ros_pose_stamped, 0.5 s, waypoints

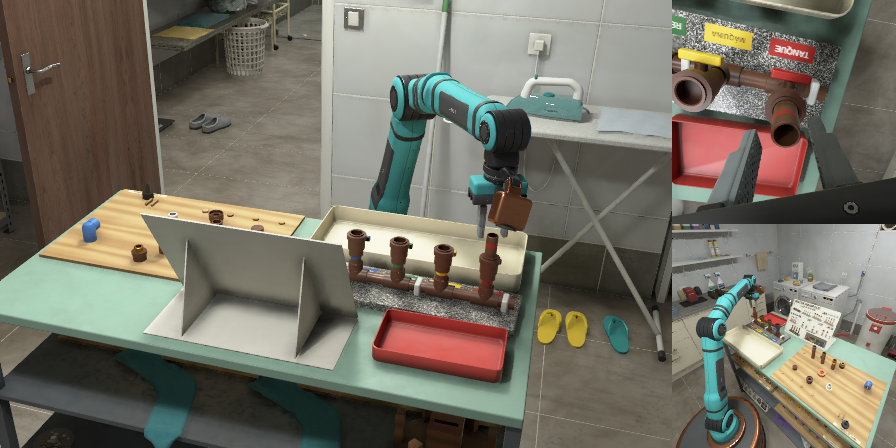R 441 662 1069, 0 0 -100, -80 60 0, 40. Base. Camera 1664 1472 1811, -61 -65 -46, -73 68 2
pose: {position: {x: 0.4406, y: 0.6624, z: 1.0693}, orientation: {x: 0.446, y: -0.895, z: 0.001, w: 0.001}}
gripper: {position: 0.0399}
base: {forward: 0.0000, left: 0.0000, turn_left: 0.000}

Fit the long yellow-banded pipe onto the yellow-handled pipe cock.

pose: {position: {x: 0.4909, y: 0.5721, z: 1.1192}, orientation: {x: 0.446, y: -0.895, z: 0.002, w: 0.001}}
base: {forward: 0.0000, left: 0.0001, turn_left: 0.000}
